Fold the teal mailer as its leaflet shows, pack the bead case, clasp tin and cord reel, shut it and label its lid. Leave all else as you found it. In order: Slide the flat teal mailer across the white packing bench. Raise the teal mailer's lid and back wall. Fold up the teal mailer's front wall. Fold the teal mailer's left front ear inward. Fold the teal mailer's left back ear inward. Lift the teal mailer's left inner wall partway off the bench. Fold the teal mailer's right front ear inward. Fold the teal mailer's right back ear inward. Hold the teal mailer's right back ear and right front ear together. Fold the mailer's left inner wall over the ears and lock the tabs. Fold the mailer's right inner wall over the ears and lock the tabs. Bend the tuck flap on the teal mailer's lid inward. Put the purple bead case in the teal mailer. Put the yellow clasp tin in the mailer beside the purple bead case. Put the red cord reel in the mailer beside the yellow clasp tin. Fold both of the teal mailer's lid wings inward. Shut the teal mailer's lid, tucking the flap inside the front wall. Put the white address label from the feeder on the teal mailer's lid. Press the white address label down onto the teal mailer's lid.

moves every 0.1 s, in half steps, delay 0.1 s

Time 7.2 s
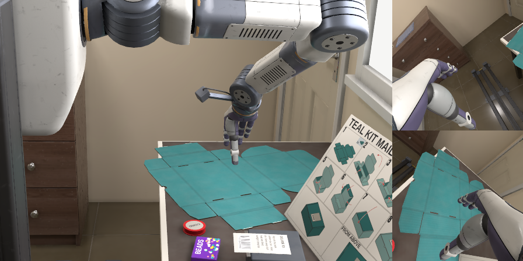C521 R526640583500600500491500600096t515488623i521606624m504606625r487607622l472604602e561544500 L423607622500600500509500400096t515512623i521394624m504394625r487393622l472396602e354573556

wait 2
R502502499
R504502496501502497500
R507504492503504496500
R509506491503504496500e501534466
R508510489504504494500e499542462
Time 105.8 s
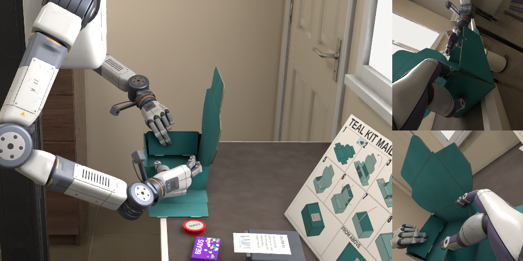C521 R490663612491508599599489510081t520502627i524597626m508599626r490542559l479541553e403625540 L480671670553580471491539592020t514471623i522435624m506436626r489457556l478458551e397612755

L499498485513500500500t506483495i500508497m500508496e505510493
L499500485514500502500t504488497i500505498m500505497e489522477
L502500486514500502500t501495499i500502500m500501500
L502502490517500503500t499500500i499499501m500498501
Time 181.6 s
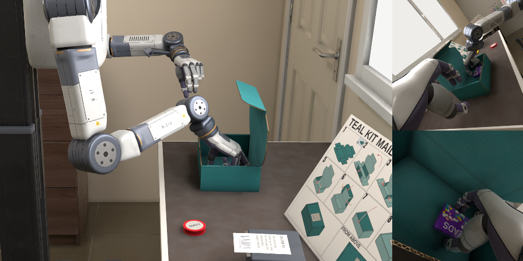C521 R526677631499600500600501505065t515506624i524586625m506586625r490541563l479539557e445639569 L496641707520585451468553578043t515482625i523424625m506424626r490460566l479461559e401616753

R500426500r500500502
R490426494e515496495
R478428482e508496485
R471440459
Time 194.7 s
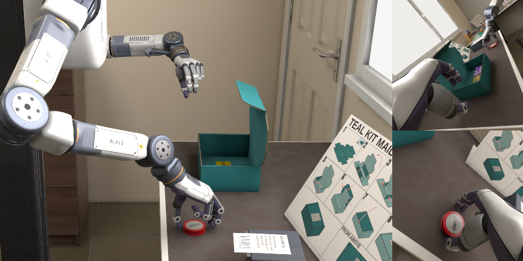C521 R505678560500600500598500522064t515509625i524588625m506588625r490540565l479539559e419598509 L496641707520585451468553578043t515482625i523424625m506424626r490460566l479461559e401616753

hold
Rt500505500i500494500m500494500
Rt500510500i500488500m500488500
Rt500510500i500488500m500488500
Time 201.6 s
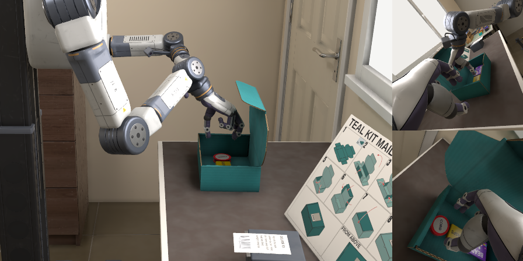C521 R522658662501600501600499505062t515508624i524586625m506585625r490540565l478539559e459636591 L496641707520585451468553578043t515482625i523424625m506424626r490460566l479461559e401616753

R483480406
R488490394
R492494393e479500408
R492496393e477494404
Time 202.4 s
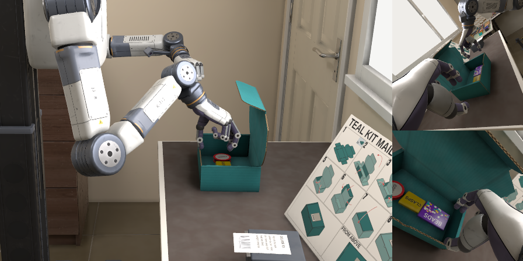C521 R516652618500600500600500505062t515508624i524586625m506585625r490540566l478539559e447634552 L497641707520585451465553577043t515482625i523424625m506424626r490460566l479461559e402616753

R493496394 L547484495484468535500t500499500i500501500
R493496394 L552484497483466537500t500499499
R502486410510500502500t500503500i500499500m500499500 L552484497481464538500m500501500
R523470438530500503500t500508500i500496500m500496500r500500499l501500499 L551484495481464538500
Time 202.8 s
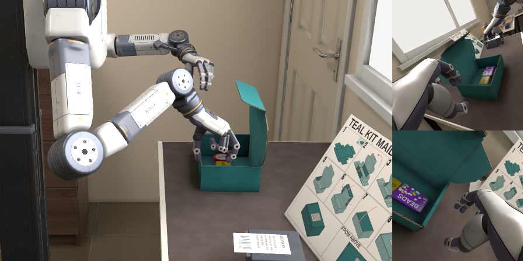C521 R515651597500600503600500505062t515509624i524586625m506585625r490540566l478539559e438625533 L507637706511582444436549559041t515481624i523425625m506425626r490460566l479461559e408615755

R541458462546500502500t500502500i500499500m500499500r500499500l501500500 L549484496481462538500t500496500i500501500m500502500r500500499
R548456472550502502500t500506500i500496500m500496500r500500499 L550484498483462537500t500492499i500503499m500503499r500500497l500499498
R548454474553502503500t500502500i500496500m500496500r500500501l500500501 L550484498483464537500t500499500i500501500m500502500r499500500l500500501
R545454473553500503500t500505500i500497500m500498500r500501500 L549482496483464537500m500499500l500500501
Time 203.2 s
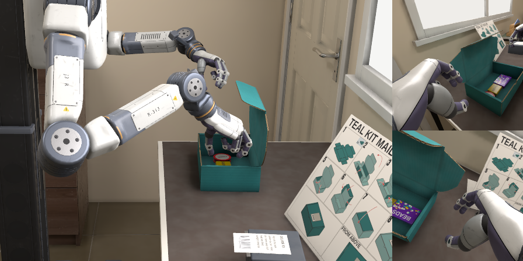C521 R523643592498595531600500505053t515514624i524582626m506582625r490540565l479539559e437619526 L516634705505577437414536537034t515476624i523427625m506427625r490460565l479461558e412614757

R547456473552500501500t500502500i500496500m500496500r500500501 L551484495483464537500i500500501m500500501
R550456475552502501500t500503500i500498500m500498500r499500500 L555484493480464537500i500501500
R562460485550502502500t500508499i499495499m500495499r500500498l500500498 L564484489482464536500t500498500m500502500
R574466501546502502500t500501500i500499500m500499500r500500499l501500500 L578486482484466535500t500499501i500501500
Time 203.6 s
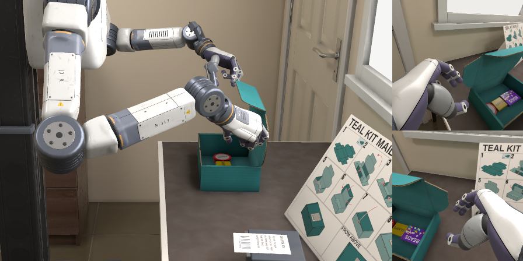C521 R535632588497575567600500504043t515519624i524577625m506577625r490540566l479539559e438616522 L528630703503568427401512507036t515479624i523427625m506428626r490460566l478461560e423612759

R580478518531502500500t500505500i500496500m500497500l500500499 L589492472488476526500t500498500i500501500m500502499
R582490535515500499500t500501500i500496500m500496500r500500501l500500501 L591498464493486512500t500499500m500501500
R563498533i500495500m500496500r500500501 L569500468t500500499
R529500519t500504500i500498500m500498500 L534500483t500501500
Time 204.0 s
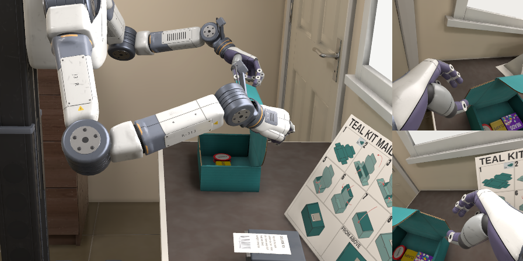C521 R550629593497564577600500504036t515522624i524573625m506573625r490540565l479539559e449619528 L544629697504564423400500495033t515477624i523428625m506429625r490460566l478461560e437614755

R504500504t501510498i500496499m500496499r500500498l500500498 L505498497500500500500
Rt500501500i500499500m500499500r499500500l501500500
Rt500496501r500500501l500500501
Rt499494501m500501501
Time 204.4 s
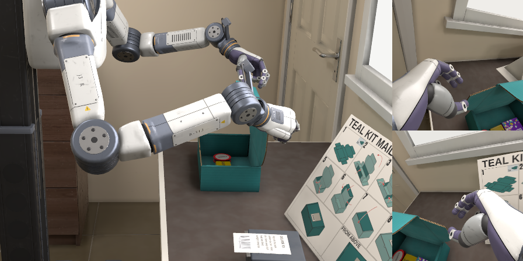C521 R551628594497564577600500504028t516527623i524570625m506571624r490540565l479539559e453619530 L546629696504564423400500495034t515478624i523428625m506429626r490460566l478461560e442615752

Ri500501500
R500502500 L502500499
hold
hold
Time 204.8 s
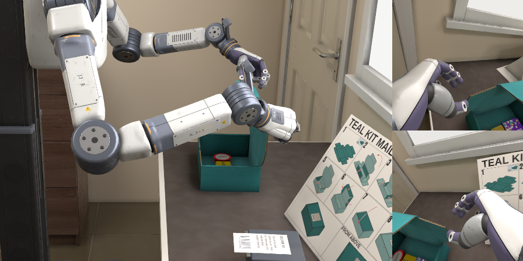C521 R552629594497564577600500504034t515523624i524571625m506571625r490540566l478539560e453620530 L546629696504564423400500495034t515478624i523428625m506429626r490460566l478461560e442615752

hold
R487516515501506502500 L490514485500494500500m500501500
R477530529500508500500t500505499i500498500m500498499r500500499l501500499 L478530469500490500500t500495499i500502499m500503499r500500499l500500499
R477536536500506500500t500504500i500496500m500496500l501500500 L481536461500492500500t500496500i500504500m500503500r501500500l501500500
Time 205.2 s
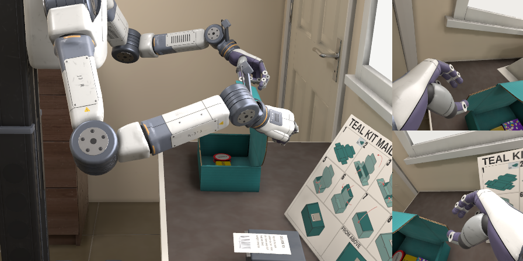C521 R550632597499564577600500501033t515523624i524571625m506571625r490540566l478539560e450622531 L545632693506564424400500492033t515477624i523429625m506430625r490460566l478461559e439617751

R491532531t500504500i500499500m500498500l500500499 L492530466t500495499i500502500m500502499r500500499l501500500
R500528527t501509498i500496499m500496499r500500498l500500498 L503526474t500498500i500502500m500502500r500500501
R503522521t500501500i500499500m500499500r500500501l501500500 L505522482t500497500m500503500r500499500
R501512511t500506499i500496500m500496499r500500499l500500499 L501514488t501490498i500504499m500506499r500499498l500500498
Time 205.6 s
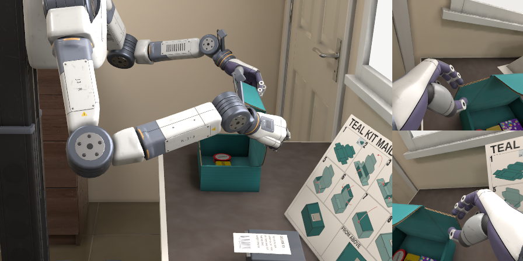C521 R548637602500564577600500500022t516531623i524568625m506567624r490540565l479539558e449624534 L544637688507564424400500490026t515473624i523432625m506433625r490460566l479461559e438620749

Rt500497501i500501501m500500501r500500501l500500501 Lt500499500i500501500m500501500r500499500l499500500
Rt500505499i500497499m500497499r500500499l500500499 Lt500494499i500504500m500503499r500500498l500500499
R500500500t500499501i500499500m500500501r500500501l500500501 Lt499503501i500498501m500499501r500500501l500500501
Rt500506499i500496499m500497499r500500499l500500499 L503500501t500496499i500501499m500503499r500500499l501500500
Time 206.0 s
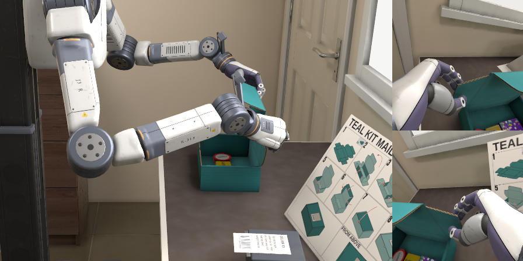C521 R548638603500564577600500500018t515532623i524565625m506565624r490540565l479539558e449625535 L544638687507564424400500490016t516467623i523435625m506437624r490459565l478461559e438620747

Rt500501501i500498501m500497501r500500501l500500501 Lt500500502i500503501m500503501r500500502l500500501
Rt500502501i500497501m500496501 Lt500499501i500503500m500504500
Ri500497501m500496501 Lt499499501i500503501m500503501
Rt500503500i500495500m500495500 Lt500496500i500505500m500505500
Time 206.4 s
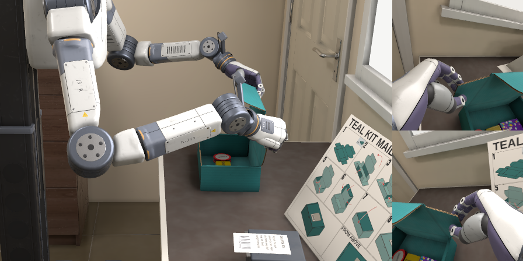C521 R548638603500564577600500500013t515534624i524563626m506562626r490540566l478539559e449625535 L544638687507564424400500490013t515467624i523437625m506440625r490459566l478461559e438620747

R500500500t500504500i500494500m500494500 Lt500496500
Rt500504500i500494500m500494500 Lt500496500i500506500m500505500
Rt500504500i500494500m500494500 Lt500496500i500506500m500505500
Rt500504500i500494499m500495499 Lt500496500i500506500m500505500
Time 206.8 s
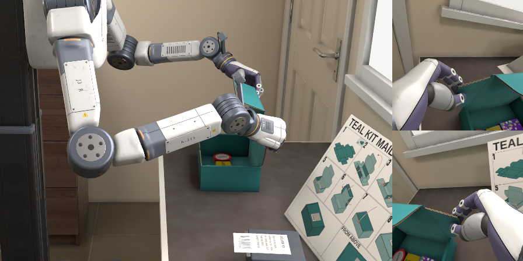C521 R548638603500564577600500500002t515538625i524555626m506554626r490540566l478539559e449625535 L544638687507564424400500490002t515462624i524444626m506445626r490459566l478461560e438620747

Rt500504499i499497499m500497499 Lt500499500i500506500m500499500
Rt501512495i499495497m499495496r500500498l501500498 Lt501493497i499503498m500504497r500500499l501500499
Rt502519492i498493497m499492495r500500497 Lt501485494i498506497m499507496r500500497l501500497
Rt502519492i498492497m499491495r500500497l501500497 Lt502480492i498508496m499510495
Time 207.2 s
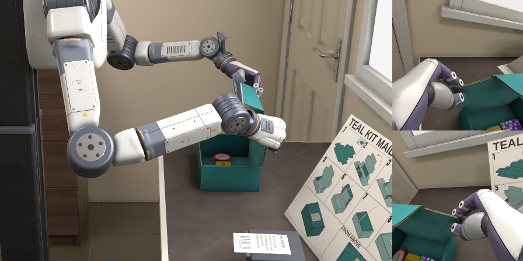C521 R548638603500564577600500500000t515540624i524553625m506553625r490540564l479539558e449625535 L544638687507564424400500490000t515460624i523447625m506446625r490459565l479461558e439620747

Rm499490495r500500497 Li498508496r500500497l501500497
Ri498491496r500500497l501500497 Li498509496r500500497l501499498
Rr500500497 Lm499510495r500500497l501499498
Rr500500497l500500498 Lr500500497l500500498
Rr500500497l500500498
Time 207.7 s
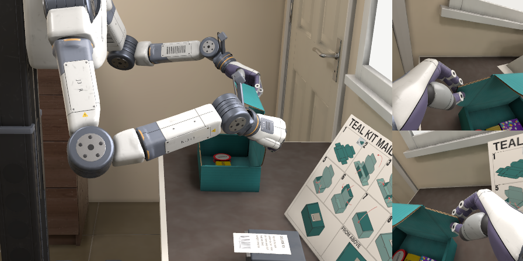C521 R548638603500564577600500500000t515540624i524552625m505553625r491540560l480539554e449625535 L544638687507564424400500490000t515460624i523447625m506447625r490460561l479460555e439620747

Lr500499497l500500498
R493500499500508500500 L494500501500492500500
R483500502500524500500r499501499l500501499 L483500497500478500500
R473500504498534501500 L475500494500468500500r499499498l500499499
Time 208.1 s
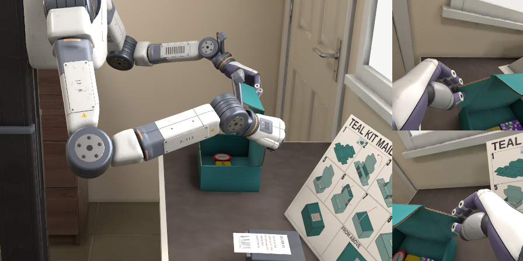C521 R547638603505564576600500493000t515540624i524552625m505553625r490540558l479539552e445626537 L543638687513564424401500484000t515460624i523447625m505447625r490459558l479460553e436622747

R470500506500538500500 L471500492500462500500
R473500509500538500500i498492497r500501499l500501499 L474500488500462500500
R475500512500538500500 L475500486498462501500i499507497r500499499l500499499
R475500517500538500500 L475500481498462501500
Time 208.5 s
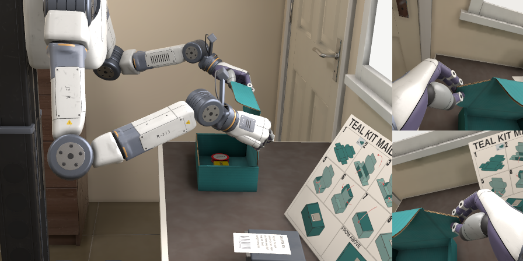C521 R543638603523565573595500470000t514540624i524552625m505554625r490541557l478541552e436632544 L539638686530565430408500462000t514459624i523447625m505446625r490458557l478459552e428628740

R473502522500538500500r500502499l500501499 L475500477498460501500
R473502527502538499500e449528605 L475500472500462500500
R473504531502538499500e454518596 L476502469499462498500e463534393
R475504535502538499500e457512588 L478504464499462498500t503483493i498509496e467524405
